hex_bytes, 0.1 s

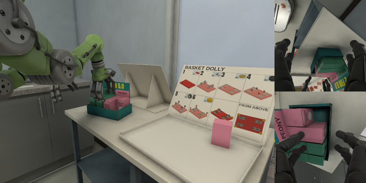R -163 198 779, 13 97 22, -47 26 -84, 68, tips 18 -42 146, 18 42 146, -18 42 146, -18 -42 146. L -394 205 846, 36 93 10, 23 -19 96, 126, tips 19 74 147, 18 -74 146, -18 -74 146, -18 74 147. Base. Camera 320, 0 23 97, 100 1 0

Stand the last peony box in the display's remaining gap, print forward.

86F8037E17ED81A7A274080080080080080080080080080080080080080080080080080080000A800800800800800800800800800800800800800800800
